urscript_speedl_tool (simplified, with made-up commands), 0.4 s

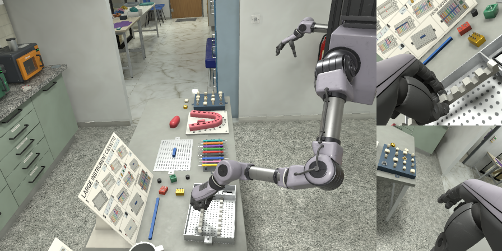R 594 614 1902, 0 100 0, -81 0 58, 96, tips 15 -12 123, 26 105 124, 5 106 125, -16 106 122, -40 102 103. L -10 884 867, -1 100 -5, 99 0 -15, 7, tips 15 -36 124, 21 -58 125, 5 -58 125, -12 -43 55, -28 -40 51. Base. Camera 946, -4 50 87, 100 8 0

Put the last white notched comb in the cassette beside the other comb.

right: speedl(in_tool([0.000, 0.000, 0.000, 0.00, 0.00, 0.00]), a=5)
right: rq_move(0)
right: set_thumb([0.000, 0.000, 0.000])
right: set_index([0.000, 0.000, 0.000])
right: set_middle([0.000, 0.000, 0.000])
right: set_ring([0.000, 0.000, 0.000])
right: set_little([0.000, 0.000, 0.000])
left: speedl(in_tool([0.004, -0.003, 0.022, 0.06, -0.03, 0.05]), a=5)
left: rq_move(255)
left: set_thumb([0.000, 0.000, 0.000])
left: set_index([0.000, 0.000, 0.000])
left: set_middle([0.000, 0.000, 0.000])
left: set_ring([0.000, 0.000, 0.000])
left: set_little([0.000, 0.000, 0.000])
set_base([0.000, 0.000, 0.000])
